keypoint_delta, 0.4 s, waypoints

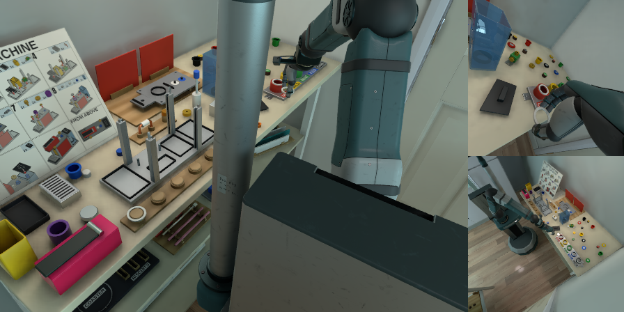R 206 553 949, -3 100 2, 3 -2 100, 35, tips 15 22 124, 24 72 126, 6 72 125. Base. Camera 1471, 4 66 75, 100 -7 0

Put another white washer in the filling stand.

R520502602500500517501500488t500503499i499496499m500498499 B500500500
